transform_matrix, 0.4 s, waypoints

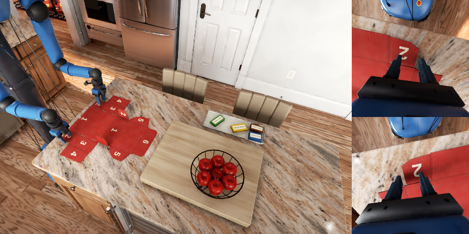R 395 -183 23, 0 9 -100, -1 100 9, 45. L 394 179 23, 0 -9 -100, -1 100 -9, 46. Base. Camera 1285 -668 1123, -23 63 -75, 92 38 4
right matrix: -1.000 -0.006 -0.003 0.395 -0.006 0.996 0.086 -0.183 0.002 0.086 -0.996 0.023; gripper: 0.045
left matrix: -1.000 -0.006 -0.001 0.394 -0.006 0.996 -0.093 0.179 0.001 -0.093 -0.996 0.023; gripper: 0.046
base: 0.000 0.000 0.000

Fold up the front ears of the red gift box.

right matrix: -1.000 -0.005 -0.001 0.395 -0.005 0.996 0.086 -0.174 0.001 0.086 -0.996 0.011
left matrix: -1.000 -0.006 0.003 0.394 -0.006 0.996 -0.089 0.170 -0.002 -0.089 -0.996 0.011
